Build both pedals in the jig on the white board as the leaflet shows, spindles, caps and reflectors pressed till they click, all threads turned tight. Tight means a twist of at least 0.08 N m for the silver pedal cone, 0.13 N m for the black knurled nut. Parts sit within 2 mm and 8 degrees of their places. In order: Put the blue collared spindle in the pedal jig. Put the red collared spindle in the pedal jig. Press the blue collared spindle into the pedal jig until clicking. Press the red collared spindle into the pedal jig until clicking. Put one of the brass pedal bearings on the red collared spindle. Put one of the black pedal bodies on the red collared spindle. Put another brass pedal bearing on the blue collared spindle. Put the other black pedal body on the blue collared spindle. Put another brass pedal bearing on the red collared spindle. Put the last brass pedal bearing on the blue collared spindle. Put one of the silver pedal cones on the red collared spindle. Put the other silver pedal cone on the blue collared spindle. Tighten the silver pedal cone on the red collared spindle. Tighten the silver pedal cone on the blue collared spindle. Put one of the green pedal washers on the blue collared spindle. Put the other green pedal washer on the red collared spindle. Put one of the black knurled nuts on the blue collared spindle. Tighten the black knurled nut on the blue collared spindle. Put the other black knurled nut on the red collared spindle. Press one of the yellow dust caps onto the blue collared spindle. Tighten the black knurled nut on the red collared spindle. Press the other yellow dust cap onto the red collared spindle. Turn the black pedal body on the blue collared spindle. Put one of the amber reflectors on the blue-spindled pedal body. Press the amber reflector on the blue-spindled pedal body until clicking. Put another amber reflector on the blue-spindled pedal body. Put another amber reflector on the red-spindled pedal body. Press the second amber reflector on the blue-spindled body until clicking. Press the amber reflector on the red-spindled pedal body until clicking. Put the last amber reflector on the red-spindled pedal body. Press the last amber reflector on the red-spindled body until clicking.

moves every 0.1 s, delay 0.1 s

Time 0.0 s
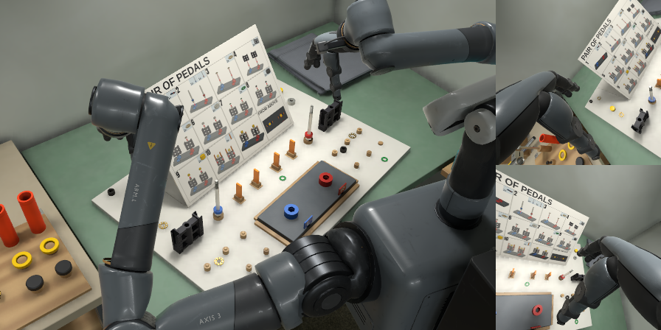C545 R545673493500600500466500594096t517487622i529606624m506607625r482607621e641649482 L449676438500600500534500406096t517513622i529394623m506393625r482393621e460687348

hold
R500498500 L500498500
R500493500e500493500 L500493500e500493500
R500486500e500485500 L500485500e500485500
R501479500e500480500 L501479500e500480500
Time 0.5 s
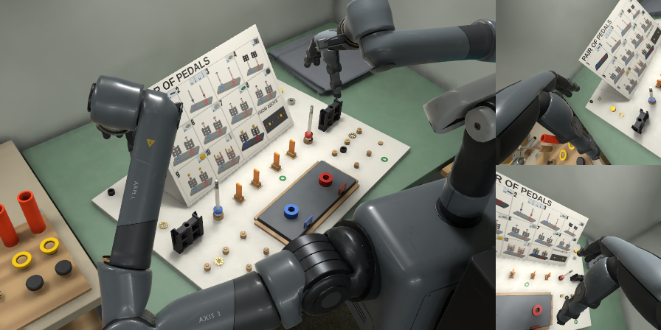C545 R544670493500600500466500594096t517487622i529606624m506607625r482607621e641648482 L449674438500600500534500406096t517513622i529394623m506393625r482393621e460686348

R501475499e500478500 L501475499e499477501
R500475500e499477500 L500475500e499476501
R500476500e499477500 L500476500e500477500
R500477500e500478500 L500477500e500477500
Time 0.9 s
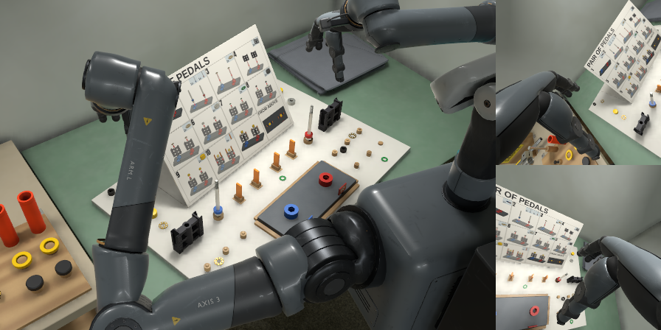C545 R545660493500600500466500594096t517487622i529606624m506607625r482607621e641638482 L449663438500600500534500406096t517513622i529394623m506393625r482393621e460676348

R500478500e500478500 L500478500e500478500
R500478500e500478500 L500478500e500479500
R500478500e500478500 L500478500e500479500
R500479500e500478500 L500479500e500479499
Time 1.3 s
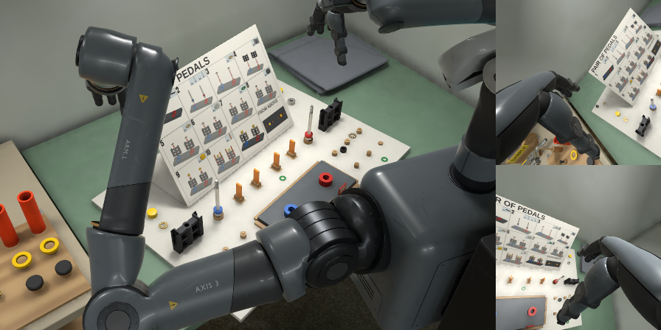C545 R545650493500600500466500594096t517487622i529606624m506607625r482607621e641629482 L449653438500600500534500406096t517513622i529394623m506393625r482393621e459666348

R500480500e501479500 L501480500e500479499
R500479500e500479500 L501480500e500480500
R501482500e501481500 L500482500e501481499
R501488500e501484501 L500487500e501486498
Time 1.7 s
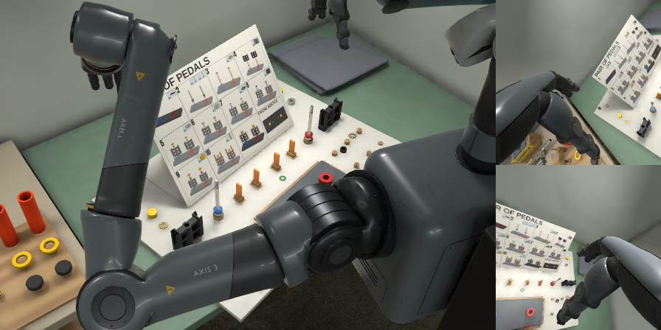C545 R544641493500600500466500594096t517487622i529606624m506607625r482607621e641619482 L449645438500600500534500406096t517513622i529394623m506393625r482393621e459657348

R500495500
L500499500
hold
hold
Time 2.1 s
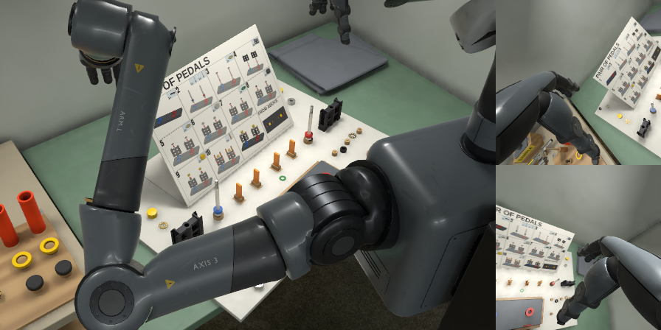C545 R545639493500600500466500594096t517487622i529606623m506607625r482607621e641615482 L449643438500600500534500406096t517513622i529394623m506393625r482393621e460653348

hold
R510510499500493500500t500502501i500498501m500497500r500497500 L513506506500505500500t500498501i500502501m500503500r500503500
R519521499500486500500t500508502i499492501m500492500r501492500 L526514512500510500500t500492502i499508501m500508500r501508500
R524527500500483500500t500511501i499489501m500488500r501488500 L537520517500514500500t500489501i499511501m500512500r501512500
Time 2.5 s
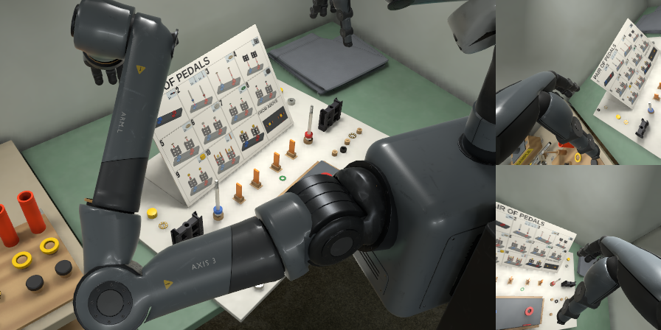C545 R547642493500600500460500592096t517489622i529604624m506605625r482605621e643617482 L452645440500600500529500404096t517511622i529395624m506395625r482395621e460654348

R525527501500483501500t500510501i499488500m500488500r501489500 L542522520500515500500t500490501i499512500m500512500r501512500
R524527500499483500500t500512500i499489500m500488500r501488500 L541522520500516500500t500488500i499511500m500512500r501512500
R523527499499482500500t500512500i499488500m500488500r501488500 L540523520500516500500t500488500i499512500m500512500r501512500
R522526499500482500500t500511500i499488500m500488500r501488500 L539523519500516500500t500489500i499512500m500512500r501512500
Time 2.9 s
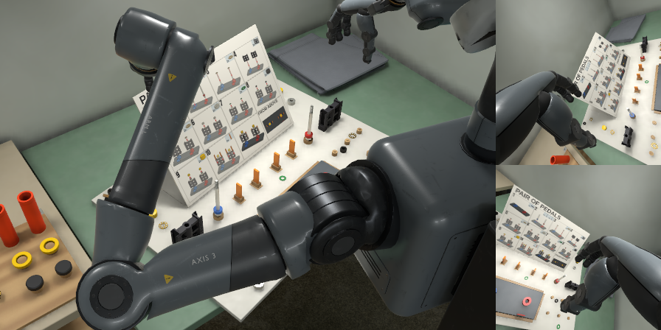C545 R557654493500600500438500578069t517503624i527588625m506589625r484589621e660624478 L470654448500600500507500400069t517497624i527411625m506411625r484411621e460656349

R523527499500483500500t500511500i499489500m500488500r501488500 L540523520500516500500t500489500i499512500m500512500r501512500e496491507
R524527500500483500500t500510500i499488500m500488500r501488500 L541523520501516500500t500490500i499512500m500512500r501512500e496487508
R524527500500482501500t500509500i499489500m500488500r501488500 L541523520501516499500t500490500i499511500m500512500r501512500
R523527500500482501500t500509500i499494500m500495500r500495500 L541524520500516499500t500491500i499505500m500505500r500505500
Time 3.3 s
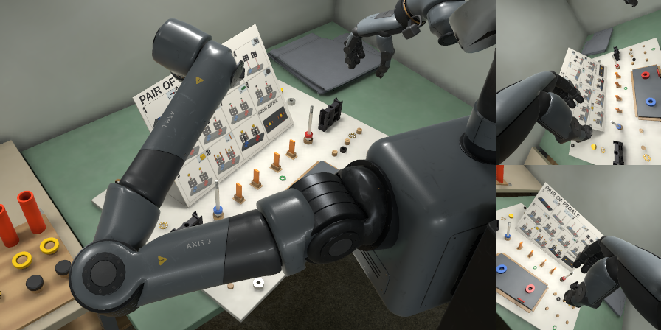C545 R567666493500600501419500559040t517517624i526573625m506574625r485574621e675628470 L488664456499600500483500402040t517483624i526427625m506426625r485426621e458651353

R523527500500483500500t500505500i500499500m500498500r500496500 L539523521500515500500t500495500m500502500r500504500
R522526500499484500500t500510498i499493498m500496499 L539523521501515500500t500491498i499508498m500504499e494494529
R520523500500485500500t500501500i500498500m500497500 L538522520501515499500t500499500i500502500m500503500
R512514501500491500500t500504499i500498499 L535520518501514499500t500494499i500503500m500502500
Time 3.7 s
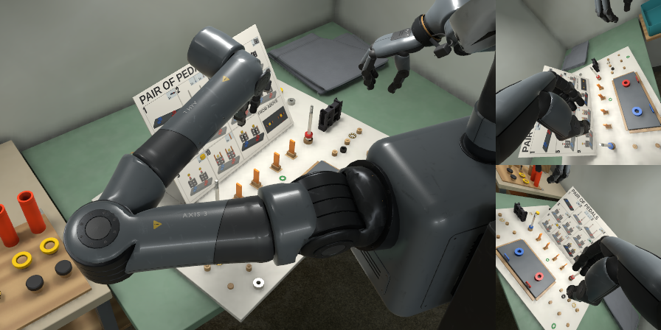C545 R577677492499600500407499537024t517526623i525566624m506568624r486568621e685628459 L505674464499600499460499408024t517474623i525435624m506432624r486432621e455645362

R504505500t501515496i499493498m500496499 L528517515501512499500t501484496i499508498m500504499
Rt500500501i500501500m500501500 L516510509t500500501i500499500m500499500
Rt500496501i500503501m500501500 L505503503500502500500t500505501m500499500
Lt499509502
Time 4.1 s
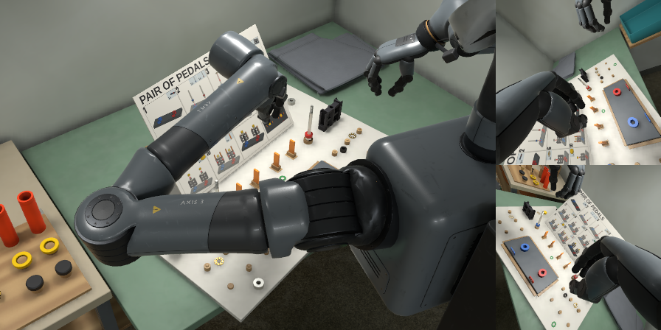C545 R579680493499600500405499532017t517531623i525564624m506566624r486568621e687627457 L516680469500600500448500415016t517468623i525437624m506434624r486432621e455652375

L500499499
Li500499500
hold
B500500501
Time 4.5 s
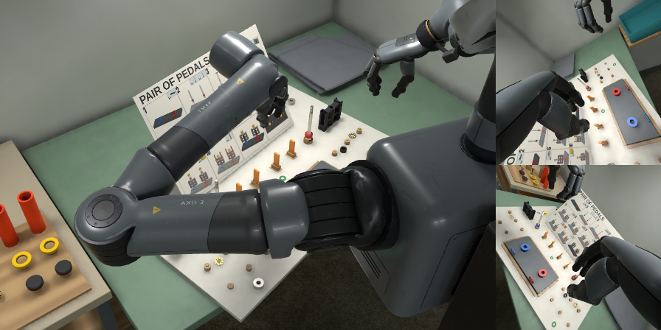C545 R579680492499600500405500532024t517526623i525567624m506567624r486568621e687627457 L516680469500600500448500415024t517474624i525433624m506433624r486432621e455652375

B500500506
B500500513
B500500522
R499500500 B501500529
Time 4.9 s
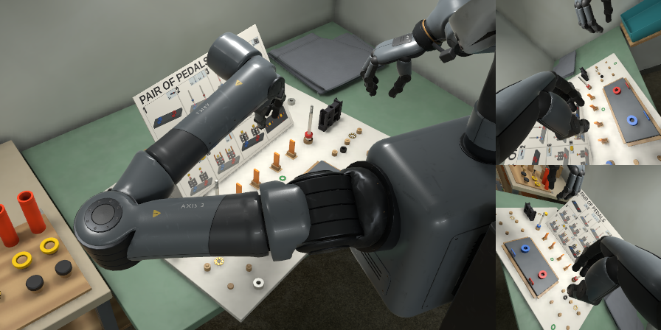C545 R576680492499600500404499530024t517526623i525567624m506567624r486568621e686627458 L514680468500600500450499414025t517474624i525433624m506433624r486432621e455652373

B501500535
B501500540
R499500500500499500500 L499500499 B501500546
B501500552
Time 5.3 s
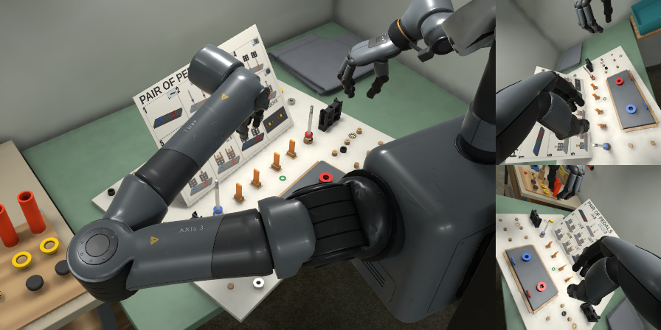C545 R563680491499600500402500519024t517526623i525567624m506567624r486568621e677627468 L503680460500600500459499409025t517474624i525433624m506433624r486432621e456652360

B501500557
B501500561
B501500566
B501500571
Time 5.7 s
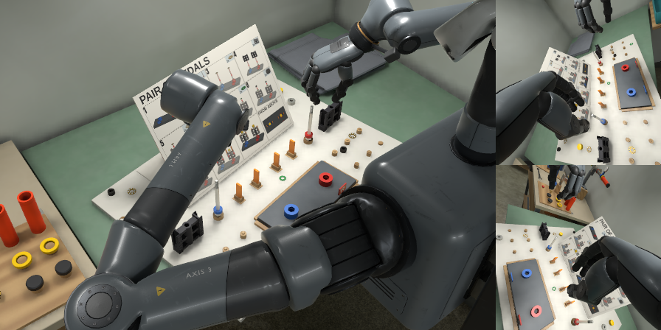C545 R543680485499600500400499501024t517526623i525567624m506567624r486568621e659628483 L489680444500600500476500403025t517474624i525433624m506433624r486432621e460652339

R500499499 B501500576
B501500578
B501500581
R500500499 L500500499 B502500583
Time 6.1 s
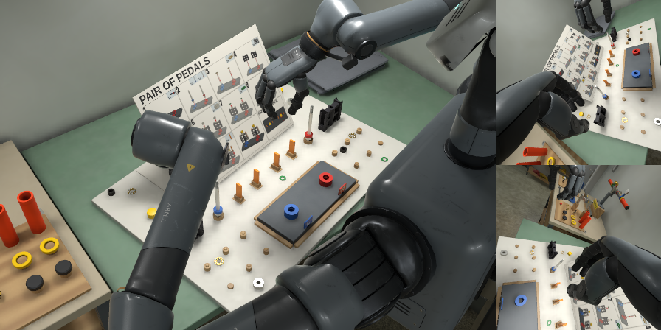C545 R518680473500600500402499478024t517526623i525567624m506567624r486568621e634627497 L476680421500600500498500400025t517474624i525433624m506433624r486432621e470652312

B502500586
B502500587
B501500586
B501500585
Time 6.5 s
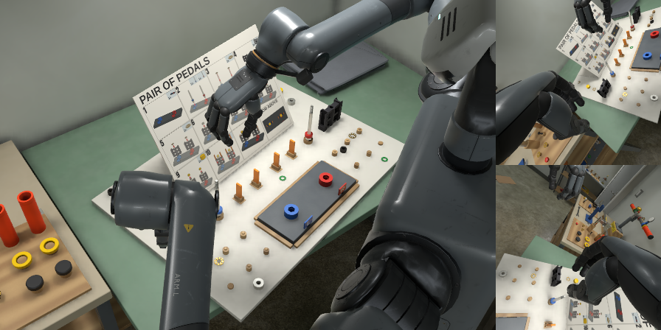C545 R495680453500600499411500454024t517526623i525567624m506567624r486568621e601628505 L467680392500600500524500403025t517474624i525433624m506433624r486432621e489652286

L501499499 B501500585
B502500585
R500500500 B502500582
B501500579
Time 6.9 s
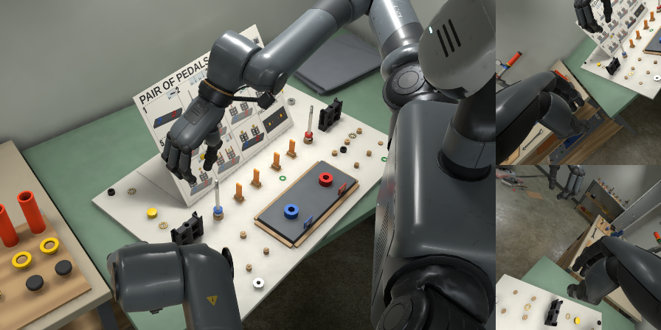C545 R478680428500600499425499433024t517526623i525567624m506567624r486568621e567628505 L467680362500600500547500412025t517474624i525433624m506433624r486432621e515652265

B501500577
B501500574
B502500570
L500500501 B501500564
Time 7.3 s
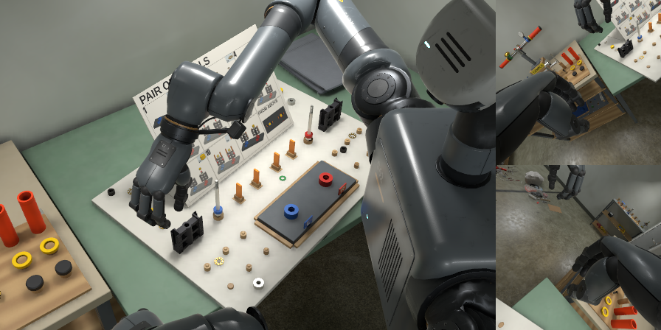C545 R468680403500600499442500418024t517526623i525567624m506567624r486568621e537628498 L472680336500600500566500425025t517474624i525433624m506433624r486432621e542652252

R500500501 B501500560
B501500554
B501500549
B501500542
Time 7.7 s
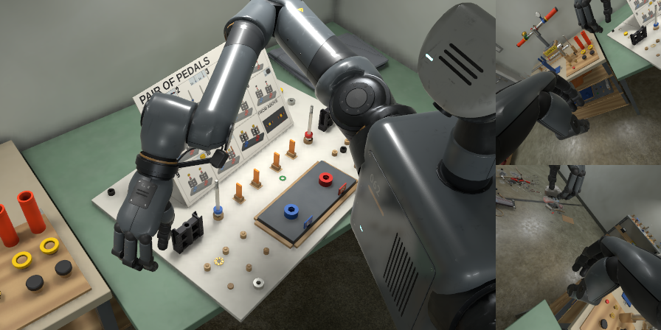C545 R465680383500600499457500410024t517526623i525567624m506567624r486568621e515628487 L480680317500600500578500437025t517474624i525433624m506433624r486432621e564652246

R500500501 B501500537
B501500530
L499500501 B500500523
B500500516
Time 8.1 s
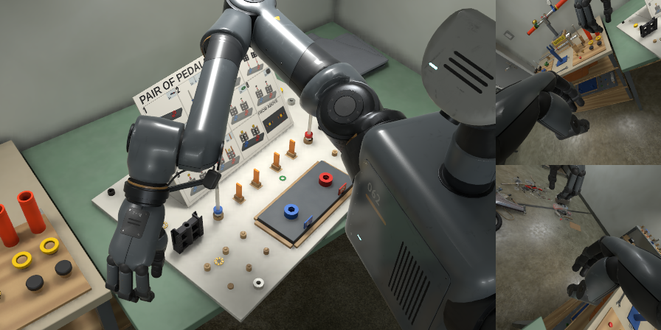C545 R465680370500600500467500406024t517526623i525567624m506567624r486568621e503627479 L487680306500600500584500446025t517474624i525433624m506433624r486432621e579652245

R500500502 B500500510
L500499501 B499500502
B494500492
B487500479
